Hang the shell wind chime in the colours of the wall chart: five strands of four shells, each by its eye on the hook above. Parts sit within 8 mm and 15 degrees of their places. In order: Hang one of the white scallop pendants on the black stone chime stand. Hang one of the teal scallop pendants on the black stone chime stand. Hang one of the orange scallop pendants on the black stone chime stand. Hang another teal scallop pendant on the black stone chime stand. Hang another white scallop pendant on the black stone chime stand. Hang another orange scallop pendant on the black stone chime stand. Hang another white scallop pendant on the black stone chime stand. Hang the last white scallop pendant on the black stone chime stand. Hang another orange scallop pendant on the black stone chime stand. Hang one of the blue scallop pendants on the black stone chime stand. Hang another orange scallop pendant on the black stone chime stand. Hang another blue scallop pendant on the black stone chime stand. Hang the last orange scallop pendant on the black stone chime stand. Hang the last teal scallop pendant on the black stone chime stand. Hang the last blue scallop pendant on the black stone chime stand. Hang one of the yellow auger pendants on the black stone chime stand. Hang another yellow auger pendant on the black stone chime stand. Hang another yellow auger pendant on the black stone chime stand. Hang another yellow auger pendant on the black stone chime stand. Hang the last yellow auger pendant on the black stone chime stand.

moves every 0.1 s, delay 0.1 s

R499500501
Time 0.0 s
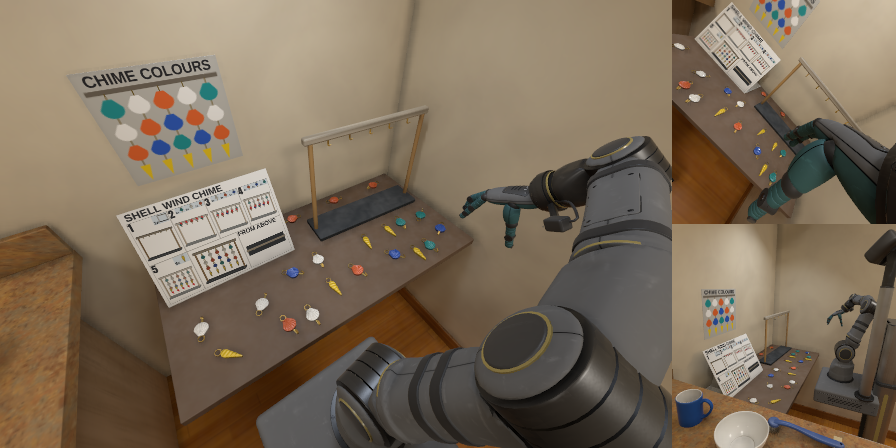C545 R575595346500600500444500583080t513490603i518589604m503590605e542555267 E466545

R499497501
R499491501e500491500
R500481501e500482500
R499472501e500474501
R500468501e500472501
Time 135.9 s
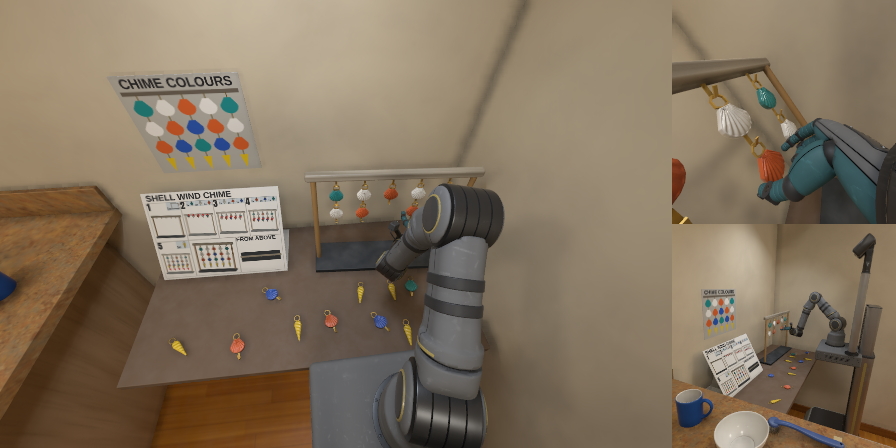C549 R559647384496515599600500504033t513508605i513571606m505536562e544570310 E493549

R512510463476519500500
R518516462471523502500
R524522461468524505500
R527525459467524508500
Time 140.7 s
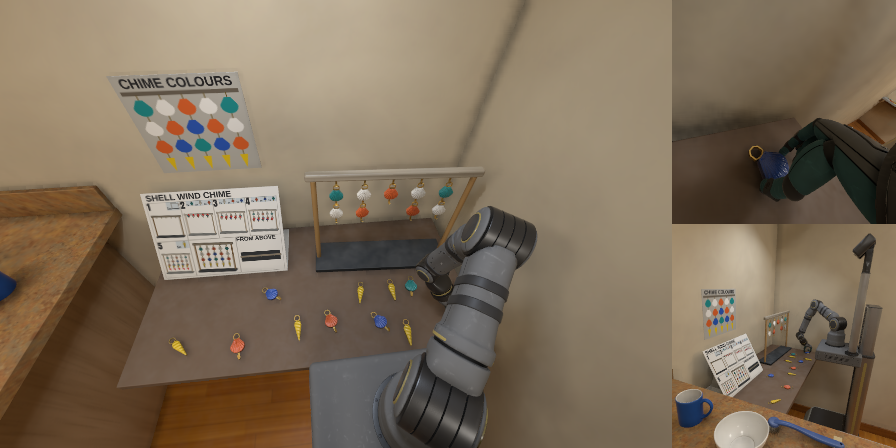C549 R592701331520597514558499418024t513512604i512561605m506536558e565584313 E493549

R481447509505493492500
R471439517508487487500
R464437523510483485500
R458439529512480484500
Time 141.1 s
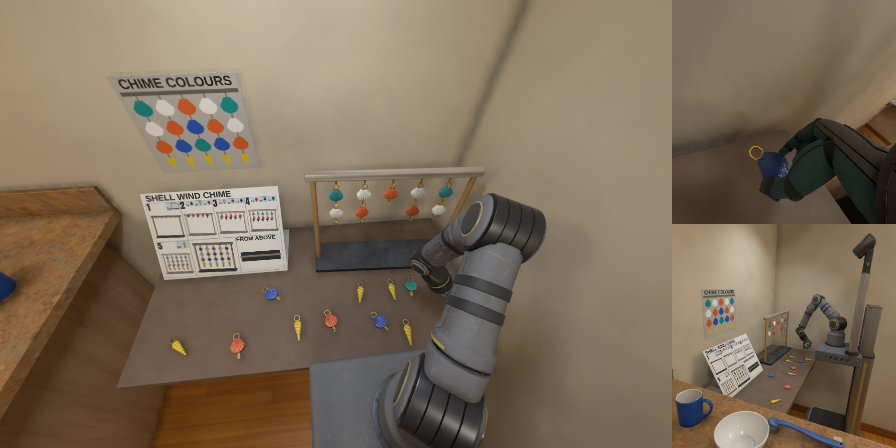C549 R587687334526594520563499423023t513512604i512561605m506536558e558573309 E493549

R455442533514478485500
R453445535515476486500
R452447536515475488500
R452448537516475490500
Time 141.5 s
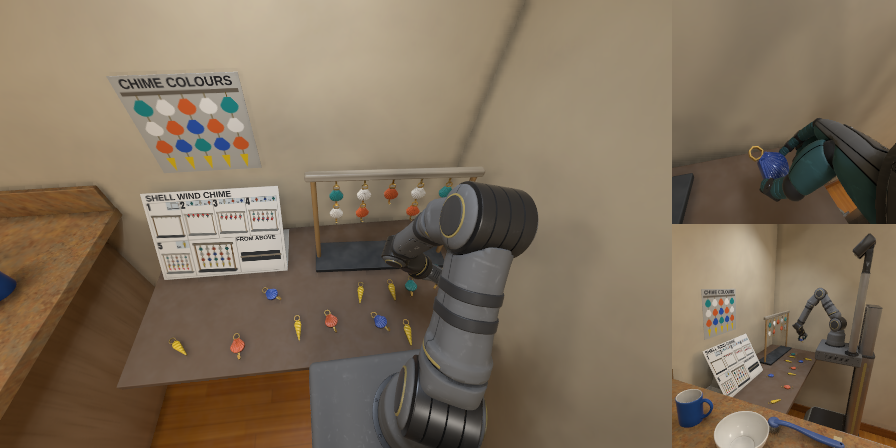C549 R573666344535584542580497440023t513512604i512561605m506536558e545562301 E493549

R452450538516474492500
R453452539516473494500
R454454540516473496500
R458461539516472498500
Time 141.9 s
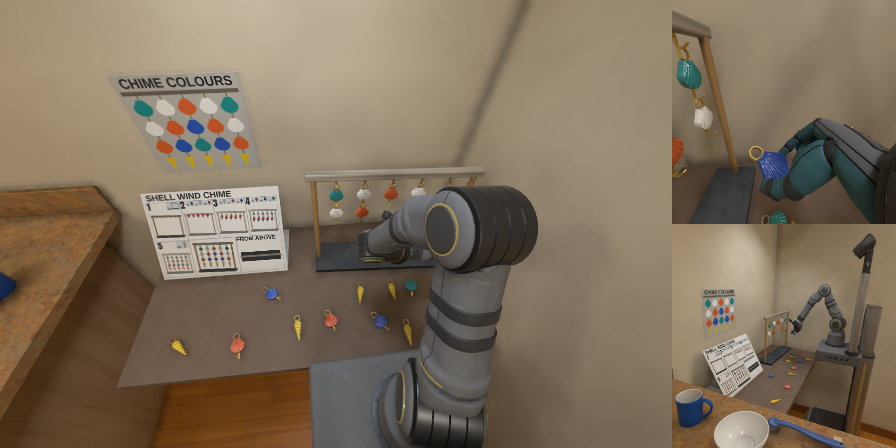C549 R555647360524569568595496470023t513512604i512561605m506536558e536554290 E493549

R464471537515473499500
R474484531512477500500
R483494525508483501500
R492500516
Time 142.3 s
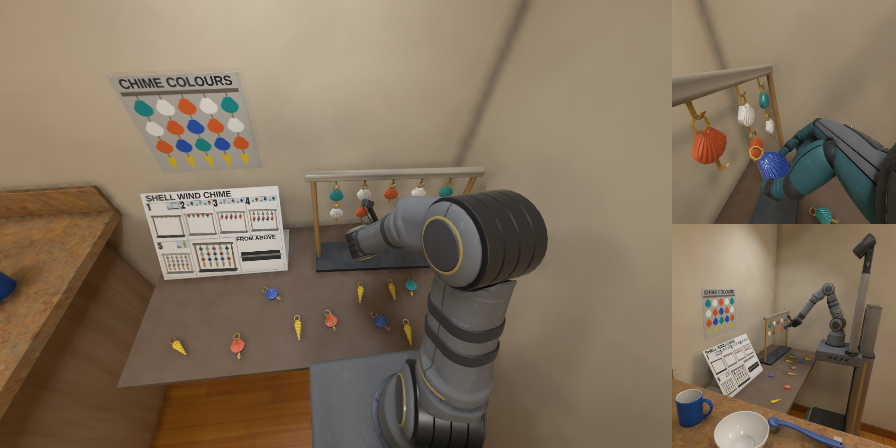C549 R543637371505558581600498496023t513512604i512561605m506536558e535553288 E493549

R498501508502496501500
hold
hold
hold
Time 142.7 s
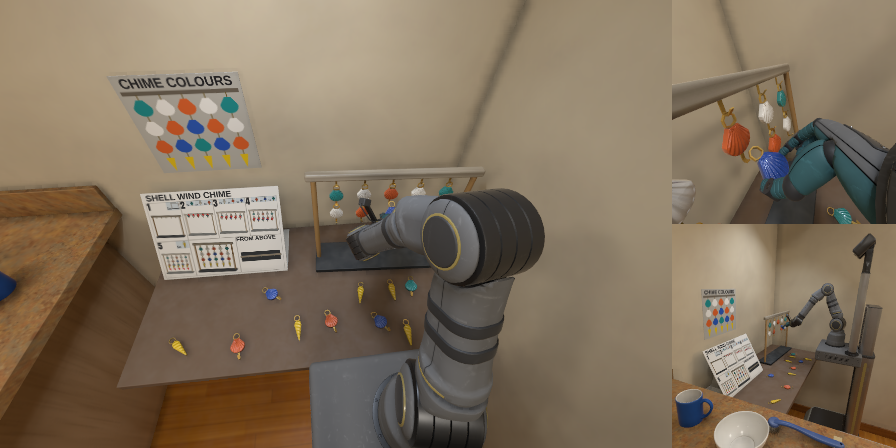C549 R540637375497555584600499504023t513512604i512561605m506536558e536553289 E493549

hold
R500503503501500500500
R500505505502500501500
R500507507e505505512
R500506507
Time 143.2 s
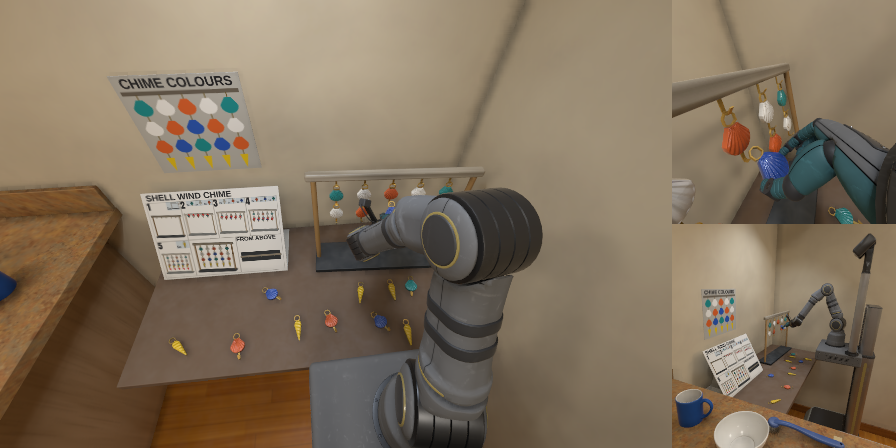C549 R540638376497554584600499504023t513512604i512561605m506536558e536554290 E493549

R501506507
R500507507
R500509506
R500510506
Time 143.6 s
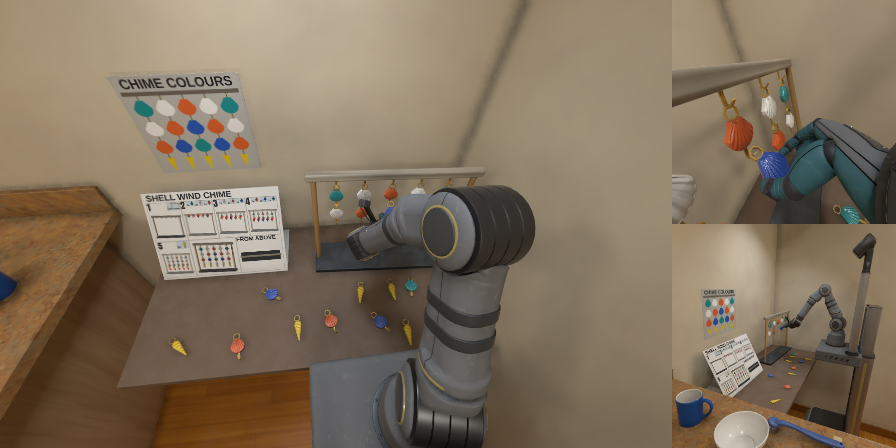C549 R540640378497553585600499504023t513512604i512561605m506536558e537556294 E493549

R500511508
R500511511499500500500
R500510513498500500500
R500508514497500500500
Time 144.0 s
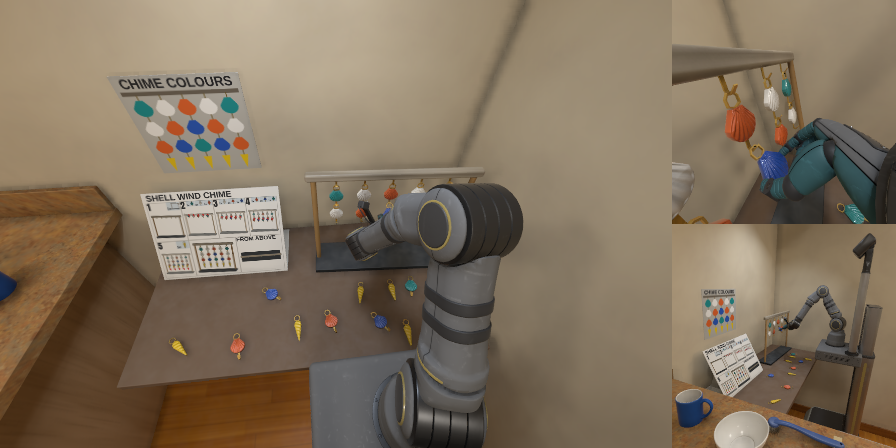C549 R540644380497553584600499504023t513512604i512561605m506536558e537558298 E493549

R500506514
R500503512498500500500
R500502509
hold
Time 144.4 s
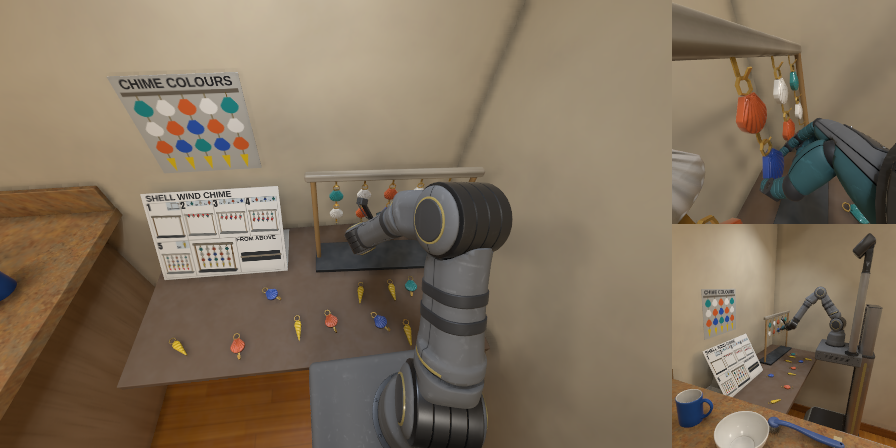C549 R540646385497556583600499504023t513512604i512561605m506536558e538561301 E493549

hold
R501500500
hold
hold
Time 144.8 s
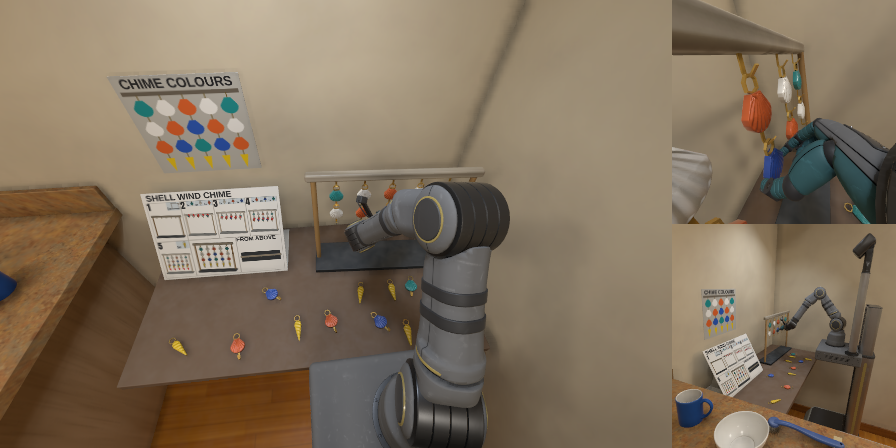C549 R540646386497556583600499504023t513513604i512560605m506536558e538561302 E493549

hold
Rt499504500i500497500
Rt500501500i500499500
Rt500499500i500501500
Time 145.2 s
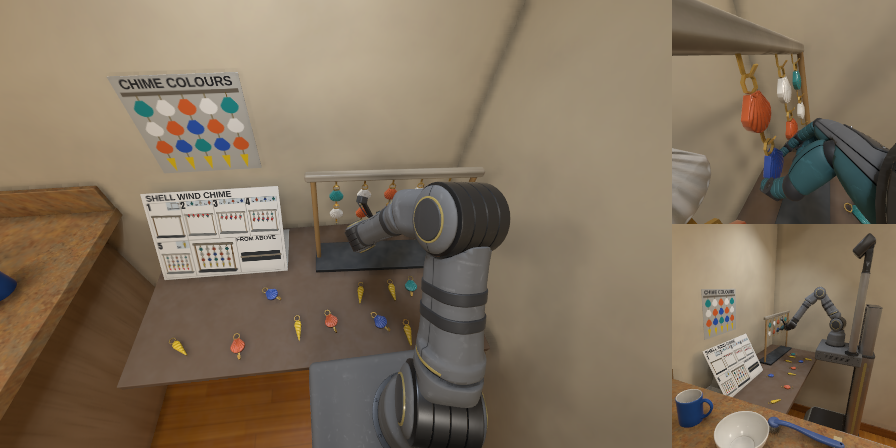C549 R540646386497556583600499504023t513513604i512560605m506536558e538561302 E493549

Rt500498500i500501500
Rt500498500i500502500
Rt500497500i500503500
Rt500494500i500507500m500500501
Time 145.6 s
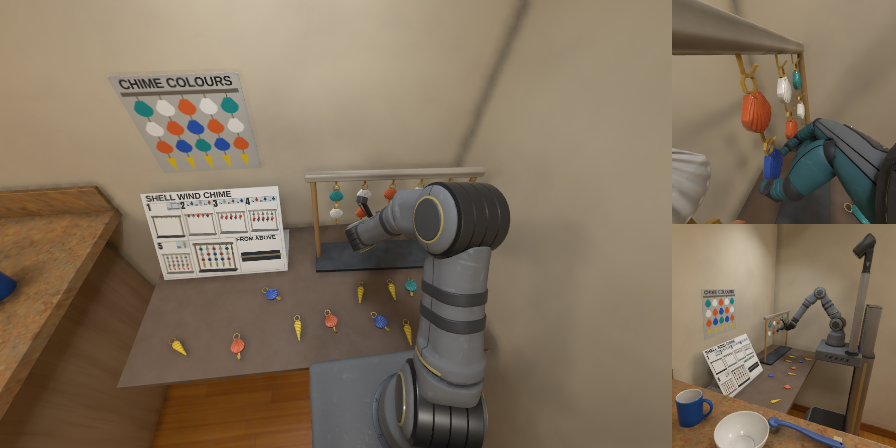C549 R540646386497556583600499504025t513511604i512562606m506536558e538561302 E493549

Rt500495500i500508500m500500503
Rt500498500
Rt500501500m500500503
R500499499
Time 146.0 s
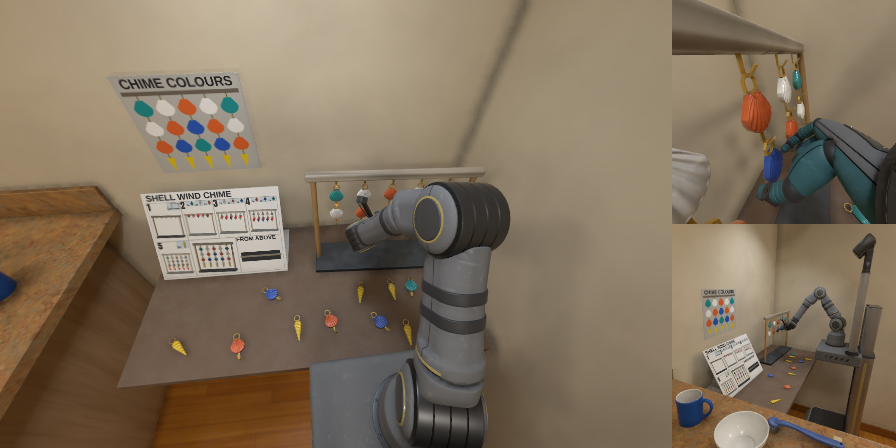C549 R540646386497556583600499504034t513506604i512570606m506536560e538561302 E493549

R499495492499500500500
R496490482498499500500m500500501
R489489468491497500500
R481491457484495500500
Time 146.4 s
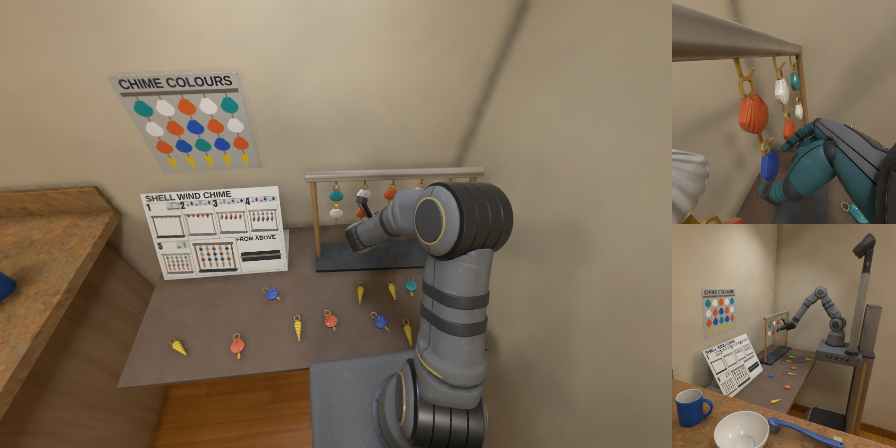C549 R539645383497557582600499504033t513508604i512571606m506536562e537560300 E493549

R471499451476493501500
R464507450472491501500
R458515451469490501500
R454520454469490501500
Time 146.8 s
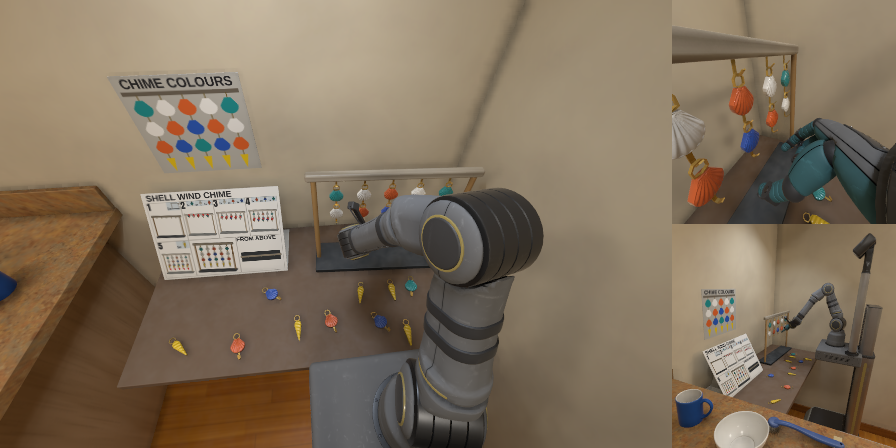C549 R529645366491576564599502512033t513508604i512571606m506536562e534552285 E493549

R454522458471490501500
R457522463474491501500
R465519470479493501500
R474515478484495501500
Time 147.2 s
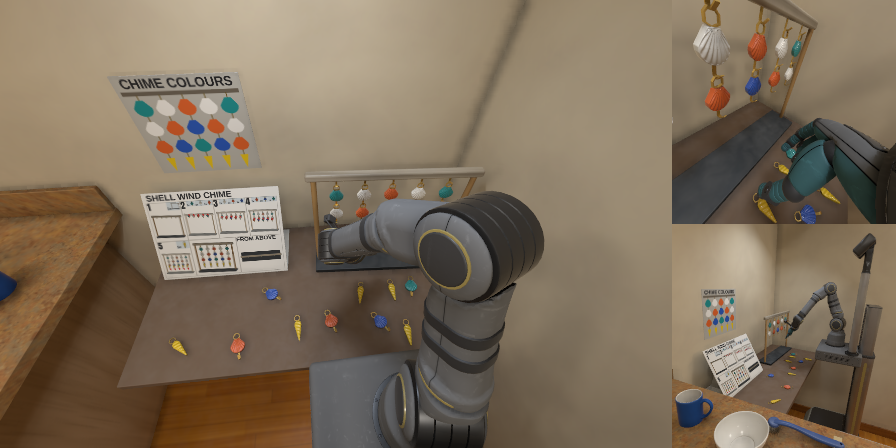C549 R515653351485592536597508521033t513508604i512571606m506536562e532552286 E493549

R485508488490497501500
R493504494
hold
hold
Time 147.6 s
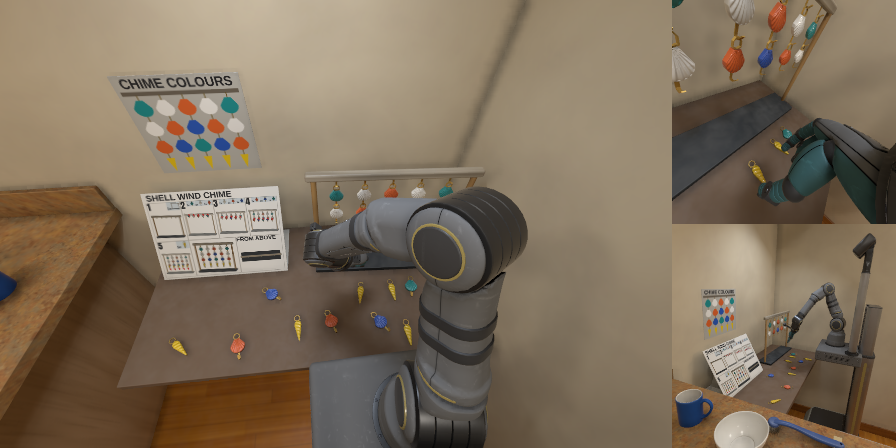C549 R509656346483596524597511524033t513508604i512571606m506536562e532553288 E493549

hold
B500501500
B499508500
B497520500
B494535500
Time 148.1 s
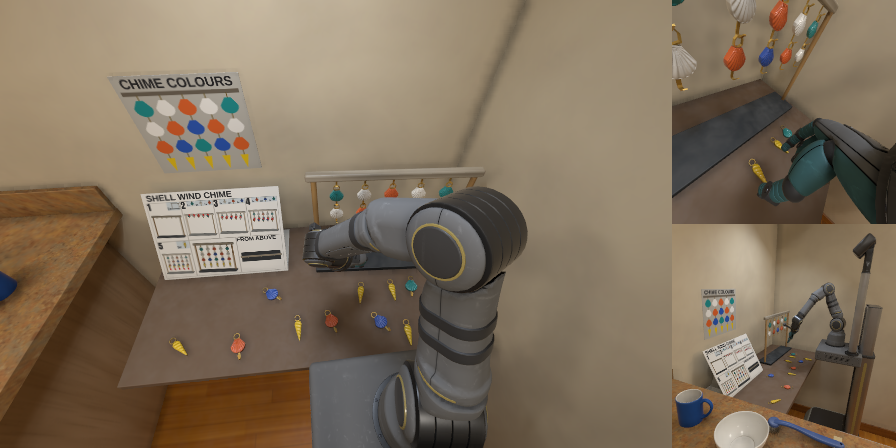C549 R509656346483596524596511524033t513508604i512571606m506536562e531553288 E493549

B493547500
B491557500
B491562500
B490563500
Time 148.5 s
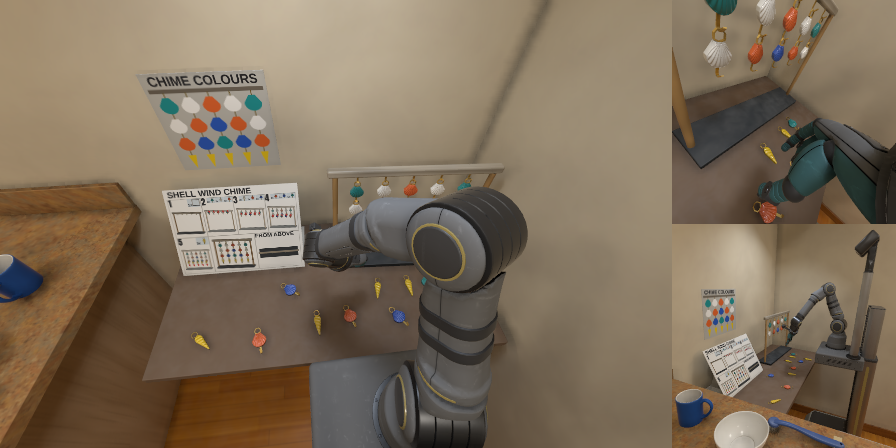C549 R501657350483596524596511524033t513508604i512571606m506536562e521554291 E493549

B491560500
B492553500
B494542500
B496528500
